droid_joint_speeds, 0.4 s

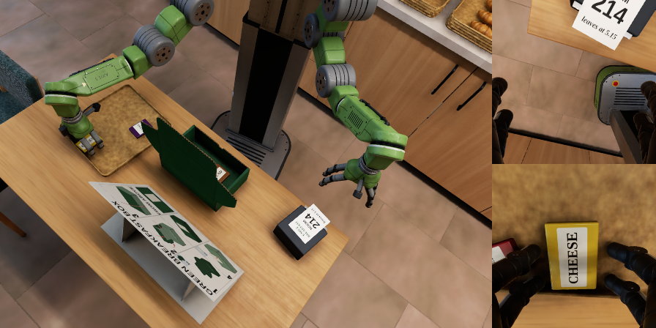R joints 24 28 19 48 141 116 42, 570 -410 20, 0 0 -100, 24 97 0, 64, tips 18 -40 147, 18 40 146, -18 40 146, -18 -40 146. L joints 35 -21 85 53 111 158 166, 405 426 173, 0 0 -100, 0 -100 0, 126, tips 18 74 147, 18 -74 147, -18 -74 147, -18 74 147. Torso joints 734. Base. Camera 966 220 1084, -47 -10 -88, -41 90 12

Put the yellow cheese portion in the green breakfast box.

[0.00, 0.00, 0.00, 0.00, 0.00, 0.00, 0.00, 0.62, 0.000, 0.011, 0.000, 0.000, -0.010, 0.000, 0.000, -0.010, 0.000, 0.000, 0.010, 0.000, 0.00, 0.00, 0.00, 0.00, 0.00, 0.00, 0.00, 0.00, 0.000, 0.000, 0.000, 0.000, 0.000, 0.000, 0.000, 0.000, 0.000, 0.000, 0.000, 0.000, 0.000, 0.000, 0.000, 0.000]
